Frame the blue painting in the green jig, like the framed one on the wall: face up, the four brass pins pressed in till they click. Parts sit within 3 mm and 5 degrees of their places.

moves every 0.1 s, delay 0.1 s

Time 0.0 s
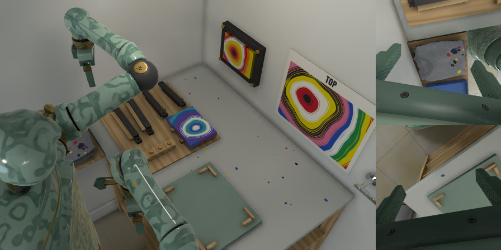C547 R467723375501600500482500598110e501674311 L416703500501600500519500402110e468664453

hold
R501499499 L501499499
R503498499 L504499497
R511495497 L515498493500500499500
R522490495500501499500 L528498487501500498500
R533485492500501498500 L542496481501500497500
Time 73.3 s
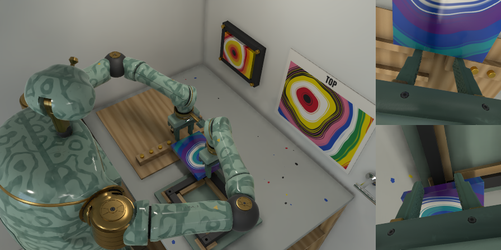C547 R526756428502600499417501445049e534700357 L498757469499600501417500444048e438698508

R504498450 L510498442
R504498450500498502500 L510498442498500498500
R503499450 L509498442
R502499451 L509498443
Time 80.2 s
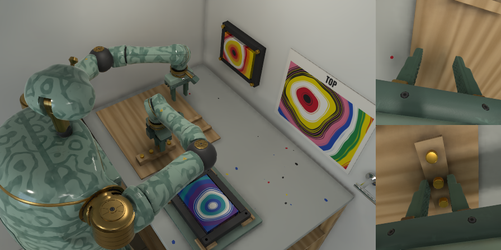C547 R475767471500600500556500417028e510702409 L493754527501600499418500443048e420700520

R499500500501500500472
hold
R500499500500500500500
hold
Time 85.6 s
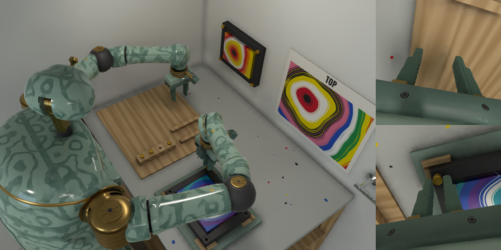C547 R520760443500600500555500417000e532694372 L493754527501600499418500443048e420700520

hold
hold
R499502500
R499506500
R500510499
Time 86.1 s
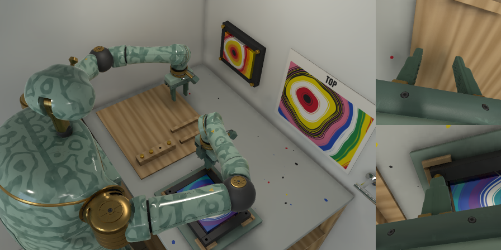C547 R520761443500600500555500417000e532694373 L493754527501600499418500443048e420700520

R500513499
R500516499
R500517499
R500513499
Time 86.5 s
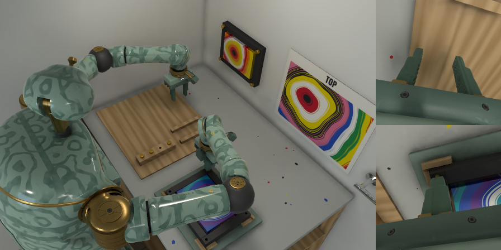C547 R520763443500600501555500417000e532696373 L492754527501600499418500443048e420700520

hold
hold
hold
R500503499
R499493500
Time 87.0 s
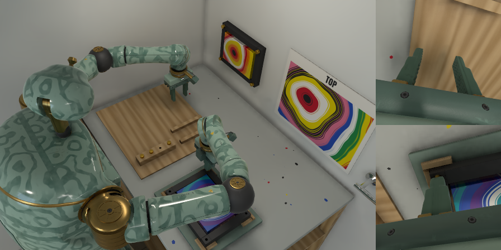C547 R520763443500600500555500417000e532696373 L492754527501600499418500443048e420700520

R496483501
R488477502
R474484505
R461495510500500500528
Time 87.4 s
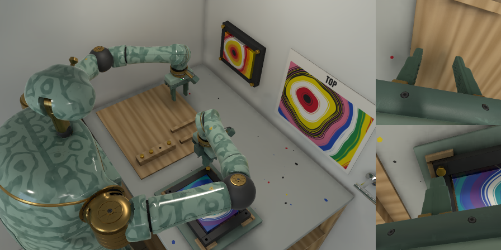C547 R514756444500600500555500417000e532692375 L493754527501600499418500443048e420700520

R449499514
R440499516
R434499517
R433500517
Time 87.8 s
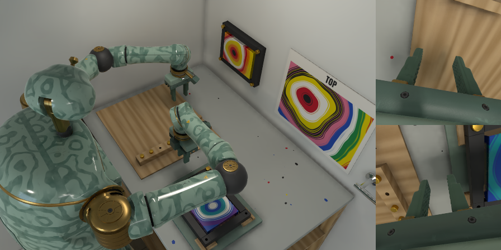C547 R487756452500600500555500417028e526693389 L493754527501600499418500443048e420700520

R434500516
R438499516e470509540
R448499513
R459500510
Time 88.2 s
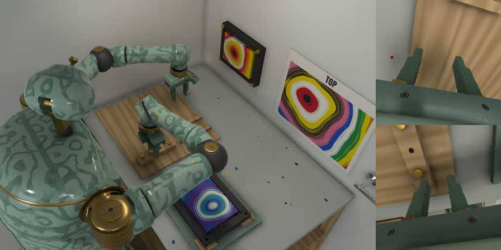C547 R465756458500600500555500417028e514696406 L493754527501600499418500443048e420700520

R475500506
R488500503
R496500501
hold
